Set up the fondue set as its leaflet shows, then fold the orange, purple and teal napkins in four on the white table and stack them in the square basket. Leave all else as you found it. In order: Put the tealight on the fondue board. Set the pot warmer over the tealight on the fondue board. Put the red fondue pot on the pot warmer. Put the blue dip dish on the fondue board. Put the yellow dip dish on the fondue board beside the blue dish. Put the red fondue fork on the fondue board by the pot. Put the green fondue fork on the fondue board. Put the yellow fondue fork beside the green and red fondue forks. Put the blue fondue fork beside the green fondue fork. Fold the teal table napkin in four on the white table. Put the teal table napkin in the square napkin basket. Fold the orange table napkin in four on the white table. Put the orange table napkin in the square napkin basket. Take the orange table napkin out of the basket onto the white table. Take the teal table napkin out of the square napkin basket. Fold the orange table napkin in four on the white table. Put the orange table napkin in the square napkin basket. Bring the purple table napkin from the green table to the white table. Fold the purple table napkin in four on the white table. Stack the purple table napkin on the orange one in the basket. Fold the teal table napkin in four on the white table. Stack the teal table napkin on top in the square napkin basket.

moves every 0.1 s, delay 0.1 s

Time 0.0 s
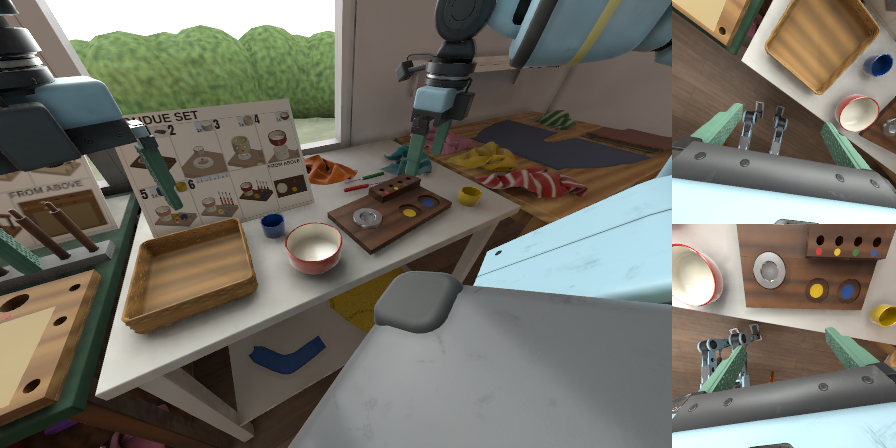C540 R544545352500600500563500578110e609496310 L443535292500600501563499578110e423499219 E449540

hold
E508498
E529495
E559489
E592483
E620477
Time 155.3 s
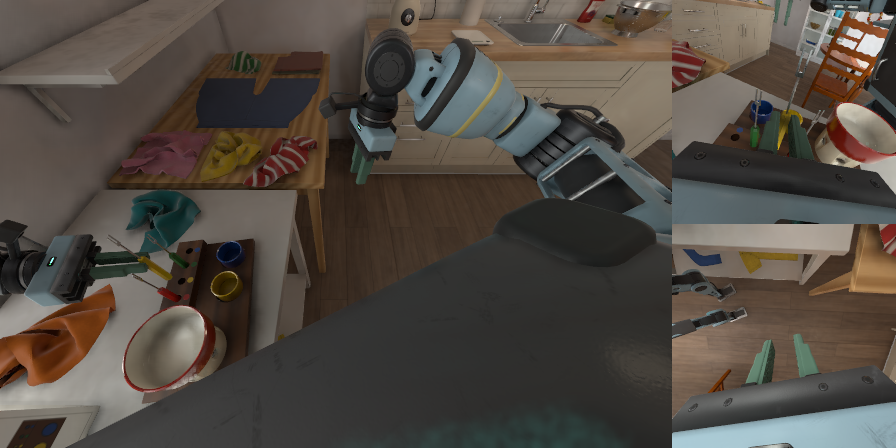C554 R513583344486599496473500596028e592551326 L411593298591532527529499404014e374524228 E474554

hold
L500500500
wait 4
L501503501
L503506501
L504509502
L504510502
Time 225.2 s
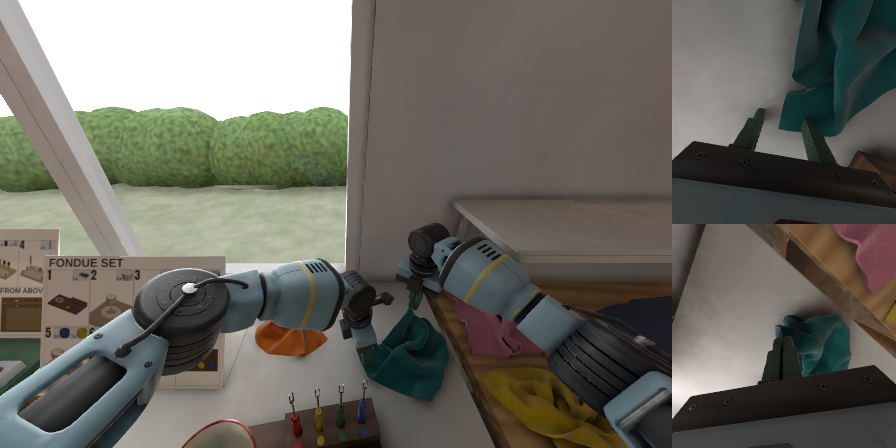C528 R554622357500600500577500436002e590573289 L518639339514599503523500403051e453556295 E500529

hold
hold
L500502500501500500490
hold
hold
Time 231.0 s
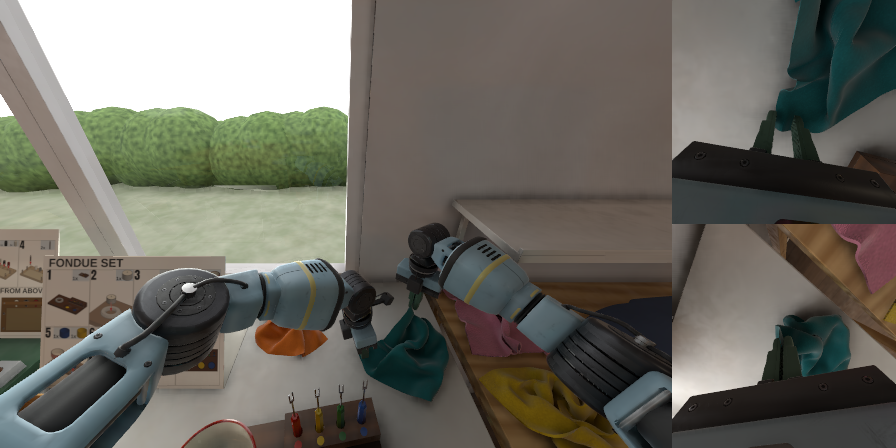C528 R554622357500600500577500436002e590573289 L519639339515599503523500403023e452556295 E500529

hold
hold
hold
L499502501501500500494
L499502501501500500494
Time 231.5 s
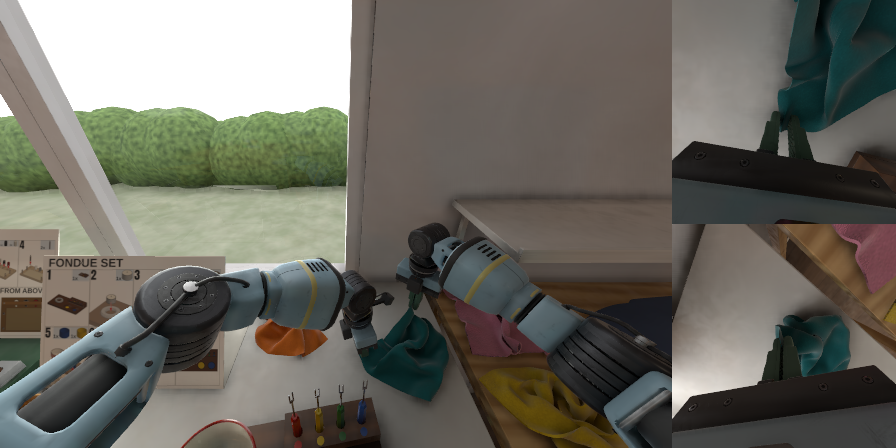C528 R554622357500600500577500436002e590573289 L519639338515599503523499403013e453555295 E500529

L499502501500500500495
hold
hold
hold
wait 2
R501500500500505500500 L498498501500503500500
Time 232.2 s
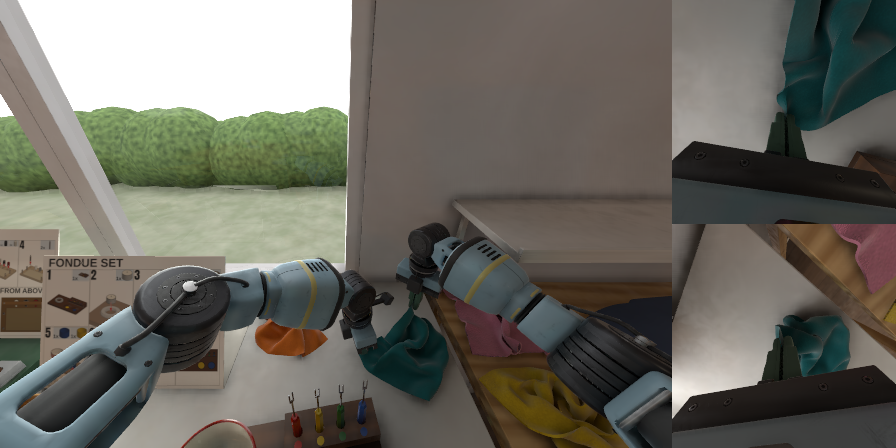C528 R554622357500600500577500436002e590573289 L519639339515599503523500403002e453555295 E500529

R503499500500510500500 L496494501500505500500
R504497499500514500500 L495487502500506500500
R505496498500516500500 L494483502500508500500
R505495497500518500500 L493481503500508500500
R505494496500518500500 L494481503500508500500
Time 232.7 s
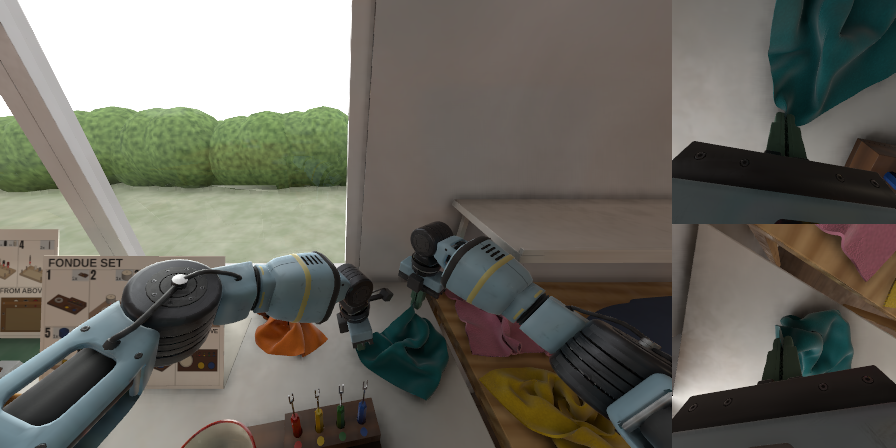C528 R556621356500600500563500422002e591573288 L516634339515599502514500401002e450553296 E500529

R504492496500518500500 L494480503500509500500
R504491495500518500500 L494479503500508500500
R503490493500516500500 L493477504499505500500
R503488492500513500500 L493475505499503500500e494484500
R503485491499512500500 L493475505
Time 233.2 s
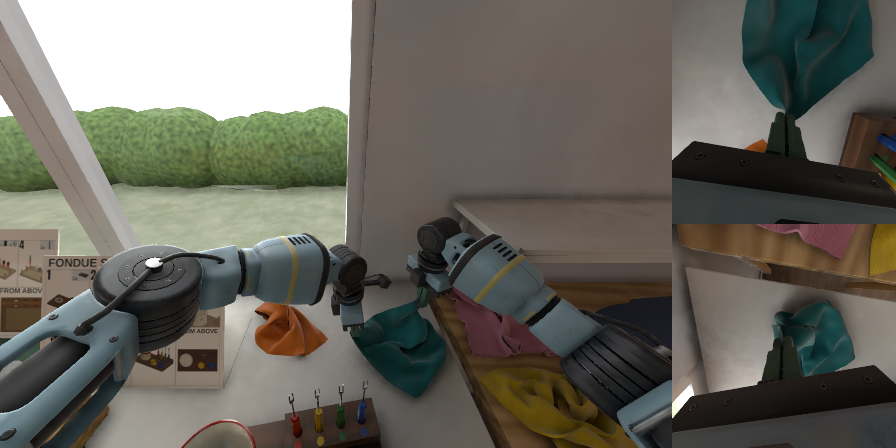C528 R558616354500600500535500406002e595574287 L513623341515599500501500400002e446547297 E500529

R503483489499512500500e510495497 L494474505
R502482489500511500500e512491497 L494474505
R502481489500511500500e513488498 L494474505
R502480490500511500500e512485499 L495474504
R502479491500510500500e511483499 L496474503
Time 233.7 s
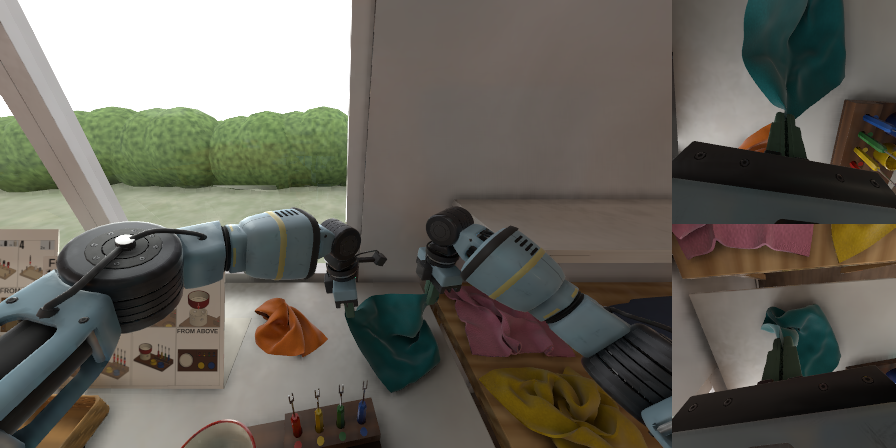C528 R560607348500600500514500401002e600570285 L510609344515599500500500400002e443539297 E500529

R501478494500508500500e508481500 L498472502
R501478496499507500500e506480501 L499473501
R501477498e505479502 L500473501
R501476498e505478501 L499473500
R501475498e505476500 L500472500
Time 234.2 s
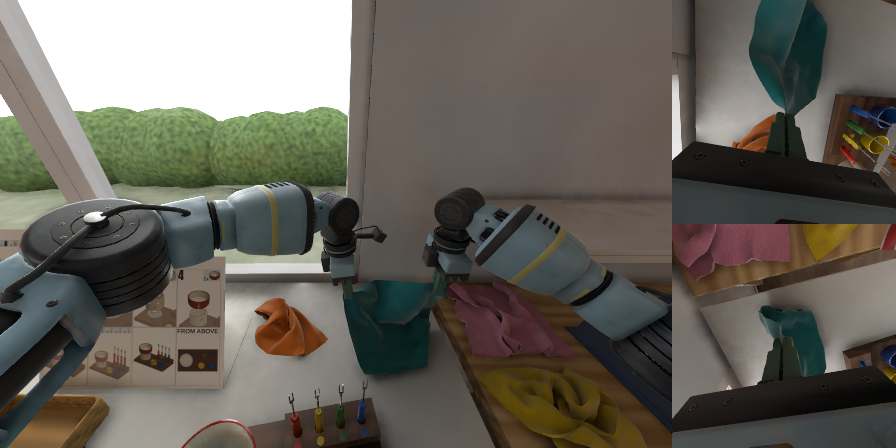C528 R560595345500600500500500400002e605560286 L508594345515599499500500400002e442532296 E500529

R500474499e503476500 L500472500
R500475499e502477500 L500474500
R500473499e501476500 L500472501
R501472499e501476499 L500473500
R501473499e500476499 L500474500
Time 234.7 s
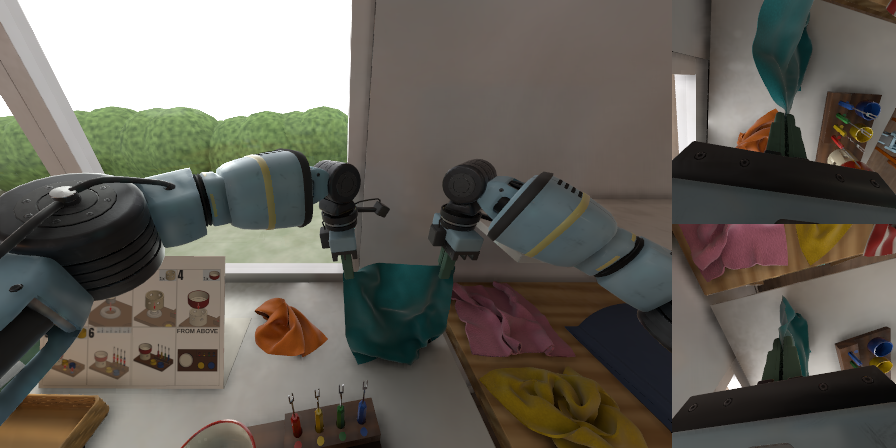C528 R560583344500600500500500400002e606547286 L508581345515599500500500400002e442525294 E500529

R500480500e499481499 L500481500
R500486500e499487499 L501487500
R500493500e500494499 L500494500
Re500498500
hold
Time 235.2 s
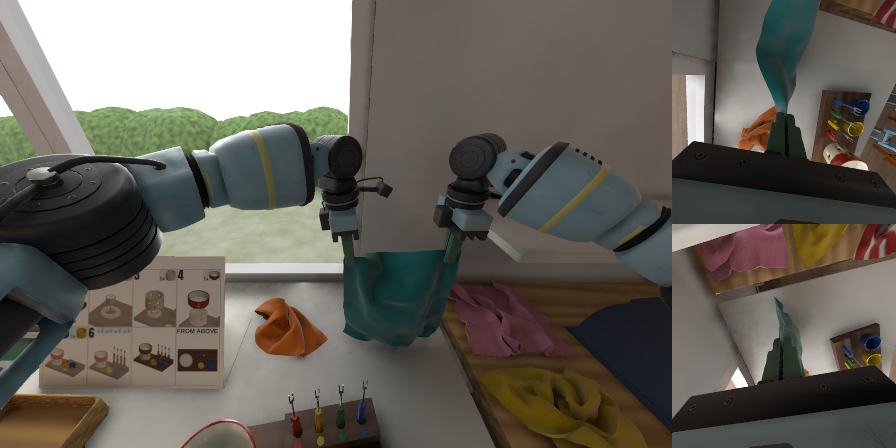C528 R561572344500600500500500400002e606538286 L508570344515599500500500400002e444521293 E500529

hold
hold
hold
hold
hold
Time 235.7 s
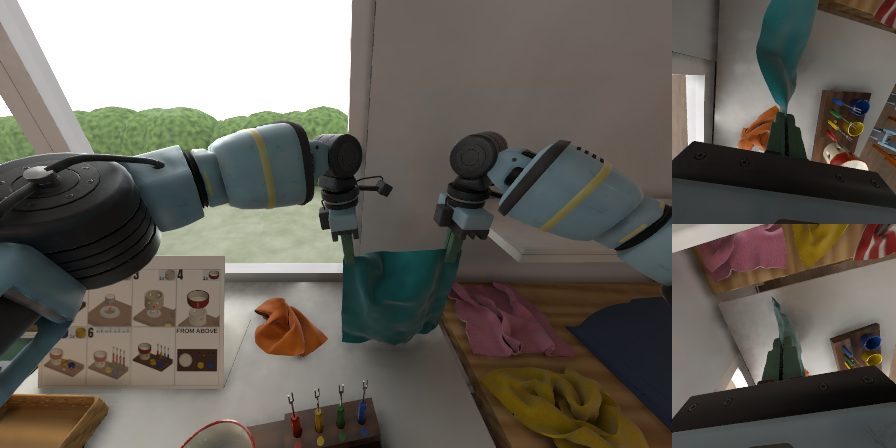C528 R561571344500600499500499400002e606538286 L508570344515599499500499400002e444520292 E500529

hold
hold
hold
hold
hold
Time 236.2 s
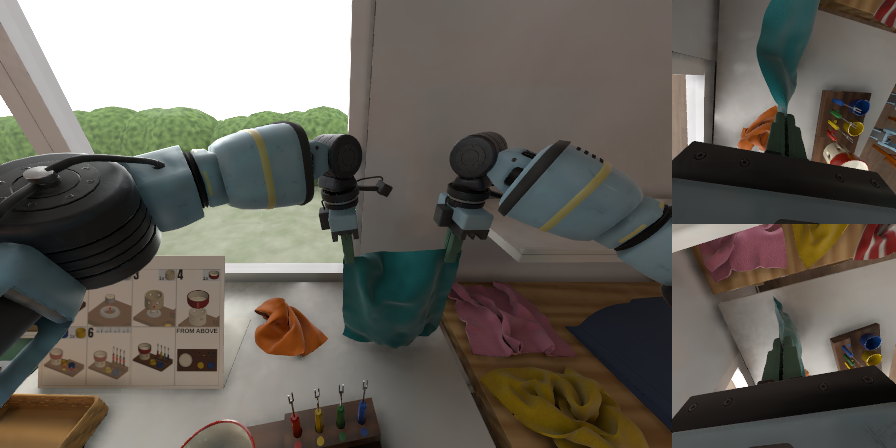C528 R561571344500600499500499400002e606538286 L508570344515599499500499400002e444520292 E500529

hold
hold
hold
hold
hold
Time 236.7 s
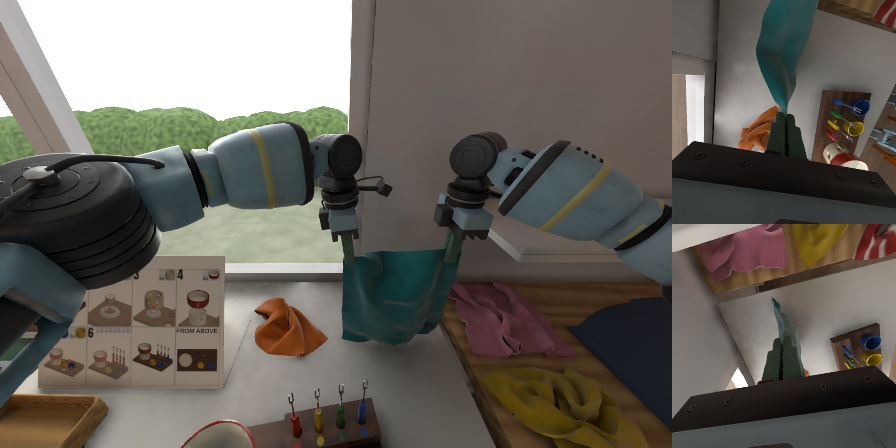C528 R561571344500600499500499400002e606538286 L508570344515599499500499400002e444520292 E500529

hold
hold
hold
R502496502502501499500 L497496502502500500500
R505491504503501497500e501489497 L494491503503500500500
R508486506504500496500e500481497 L491486506504500500500
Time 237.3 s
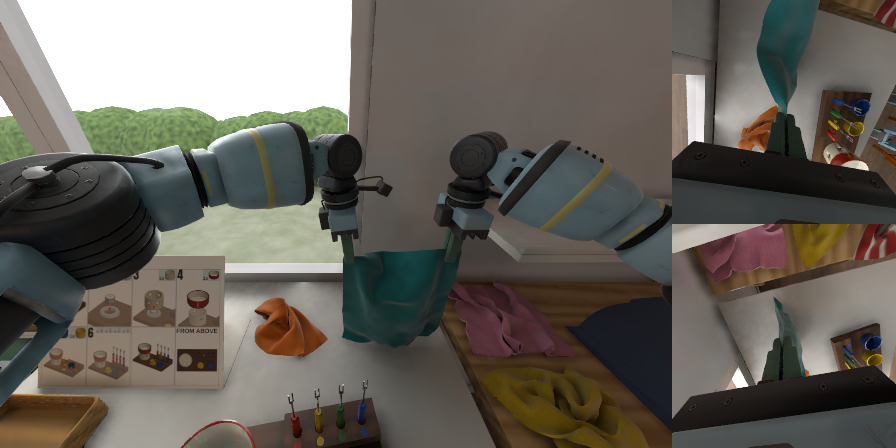C528 R561571344501600500500500400002e606538285 L508569344515599500500500400002e443520292 E500529

R510484508505500494500e500478495 L490485508505500500500
R511488512507500494500e499481497 L490489513506499500500
R510490516509500494500 L491491517508499500500
R508497518509500496500 L493498520510499500500
R504497521511499498500 L495497523511499500500
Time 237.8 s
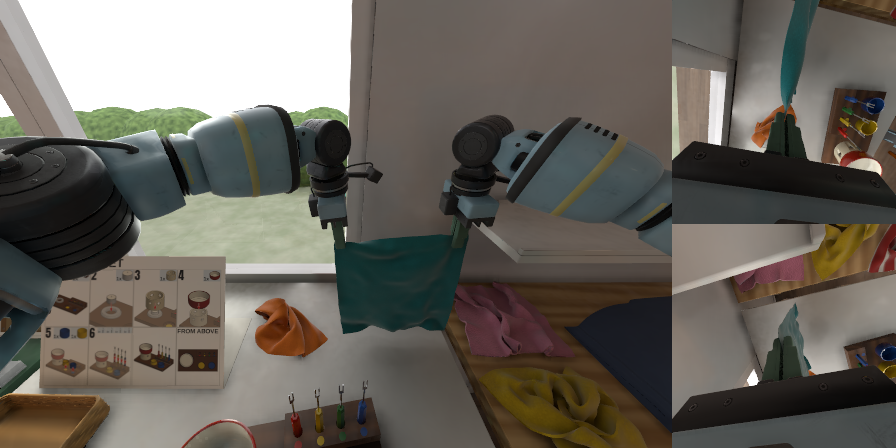C528 R566565350511599511500511401002e605529284 L503564350515598510501510401002e440517292 E500529

R502500523510499499500 L498499523510499500500
R501500523509500500500 L500500523509500500500
R500500523509500500500 L501501523509500501500
R498500522508500500500 L501501521508499501500e509501500
R498500517506500500500 L502500516506499500500e507500499
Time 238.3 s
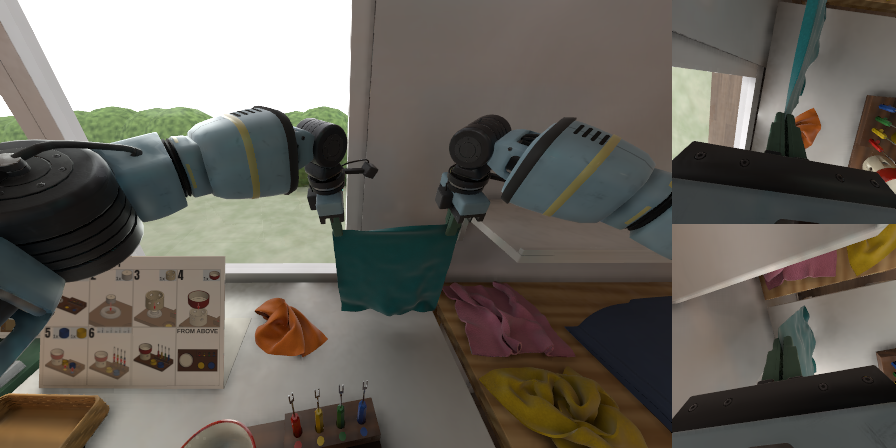C528 R567564362512595528502528404002e604530285 L502563362515595528501528404002e441518292 E500529

R498500511504499500500 L502500511504500500500
R499501505 L501500505502500500500
R499500502501500500500 L501500502
hold
hold
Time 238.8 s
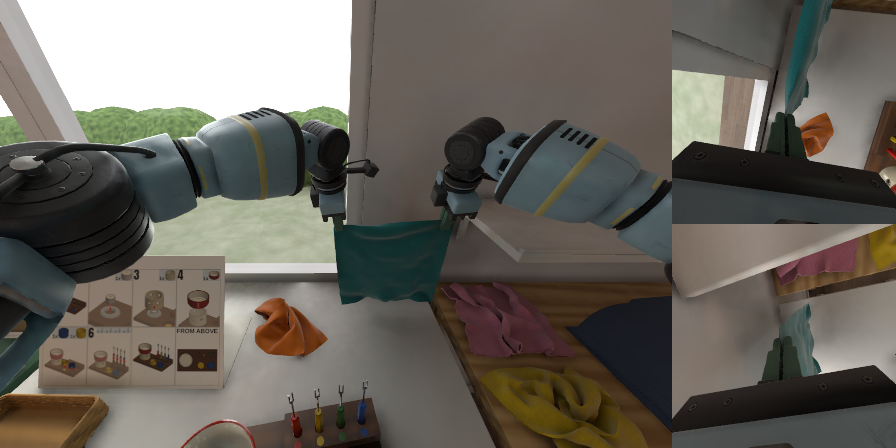C528 R566564367512593534502534406002e602530286 L503563367515593534502534406002e443518292 E500529

hold
hold
hold
hold
hold
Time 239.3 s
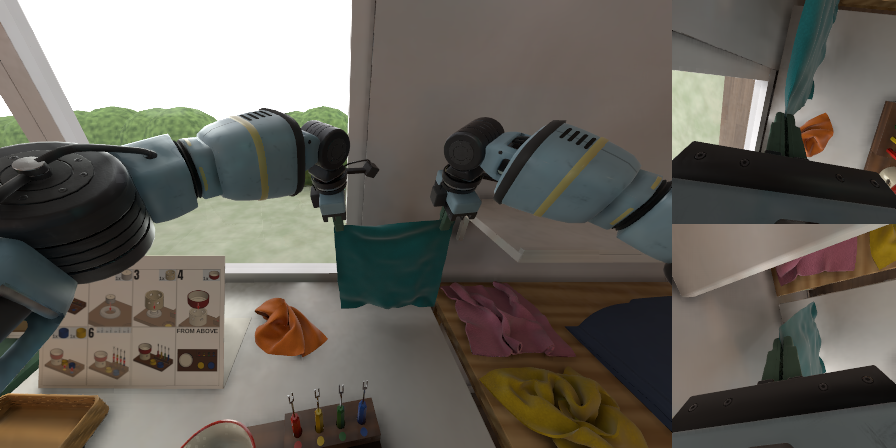C528 R566564367512593534502534406002e602530286 L503563367515593534502534406002e443518292 E500529

hold
hold
hold
hold
hold
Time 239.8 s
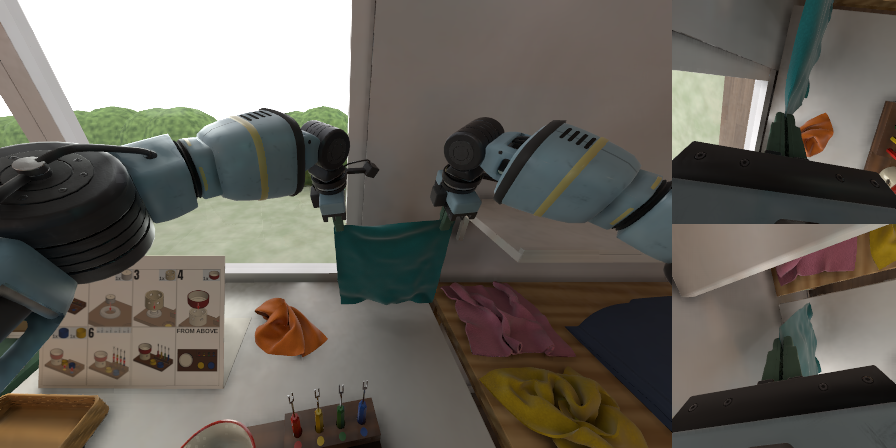C528 R566564367512593534502534406002e602530286 L503563367515593534502534406002e443518292 E500529

hold
hold
hold
hold
hold
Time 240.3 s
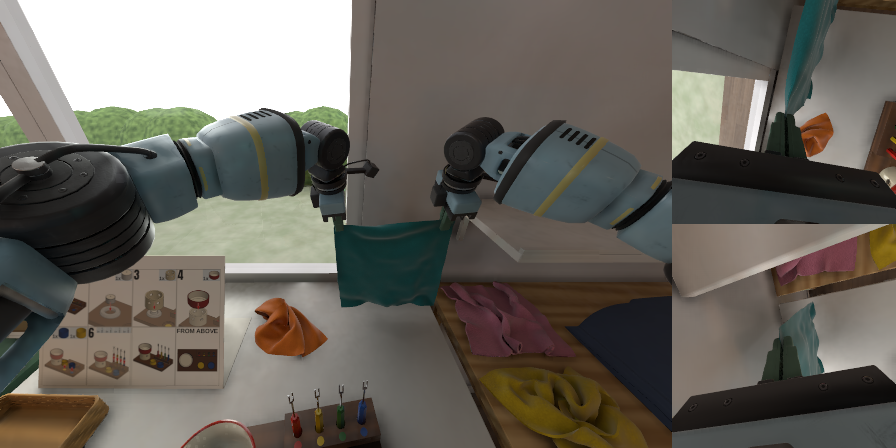C528 R566564367512593534502534406002e602530286 L503563367515593534502534406002e443518292 E500529

hold
R502506503 L501505503
R504512505e501503500 L502512505
R505520503499500500500e502506501 L502520503499500500500
R504522498498500500500e504507500 L501522498498500500500
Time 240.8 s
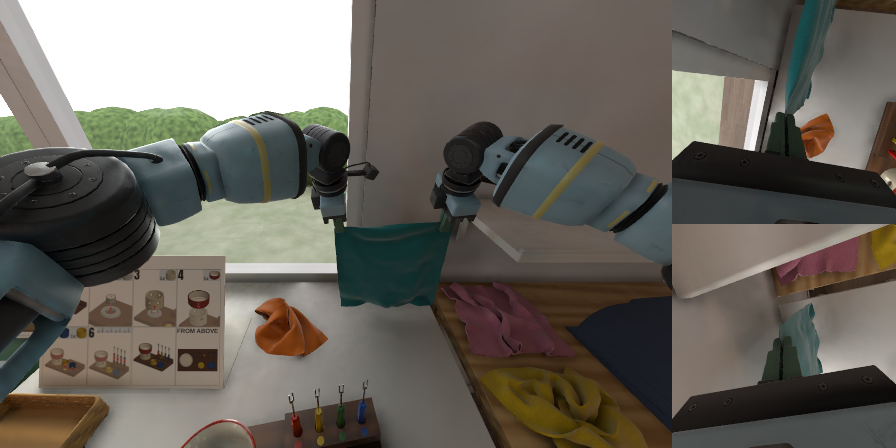C528 R567567368512593534502534406002e602531287 L503565368515593534502534406002e444520292 E500529

R502520488496500500500 L500519487496500500500
R500513479495500500500 L500514478495500500500
R500511473495501500500 L499511474495501500500
R500510473495501500500 L500509473494501500500
R501511474493500500500 L500510473493501500500e490496499
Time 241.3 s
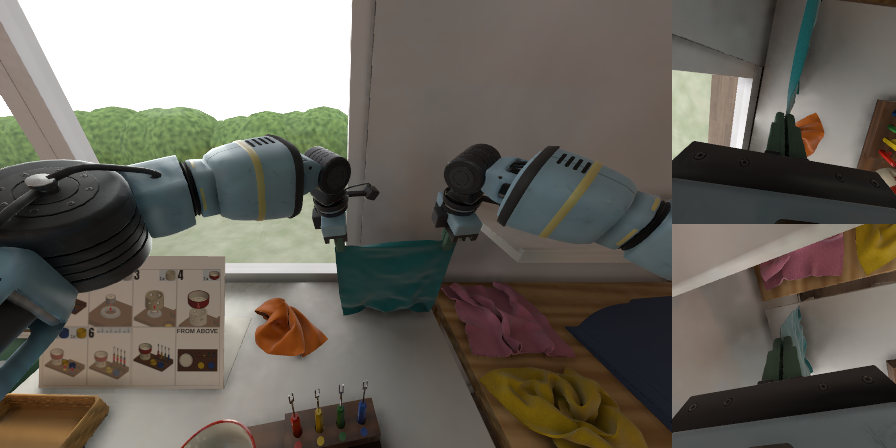C528 R568576361512595528502528404002e607535284 L504575361515595528502528404002e439522293 E500529

R500512474492500500500 L500512473492500501500
R500511473492501500500 L500511473492500500500
R500509473492501500500e508500494 L499509473492501500500
R500510472491500500500 L499510472492501500500
R500510473492500500500 L500509473492501500500
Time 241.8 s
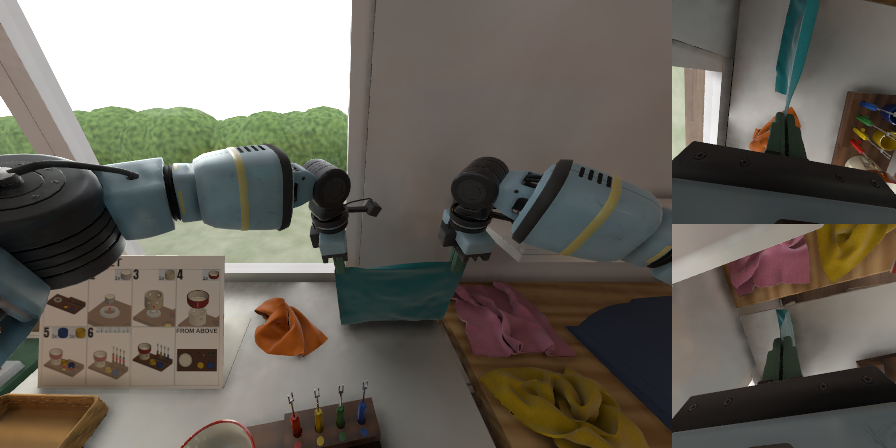C528 R568581346512598515501515401002e612537281 L504580346515598515501515401002e434521293 E500529

R500509479493501501500 L500509479493500500500
R500503487496501501500 L500504487496500500500
R500501494498500500500 L499502493
R500501498 L499500498
L500499500499500501500
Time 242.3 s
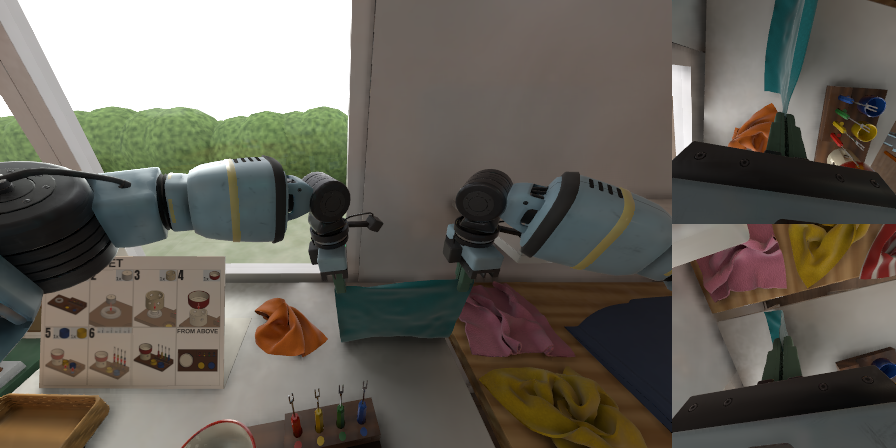C528 R568585337512599506500506400002e615539279 L504584337515599506500506400002e431522293 E500529

hold
L500500500500500500500
R500500500499500500500
hold
hold
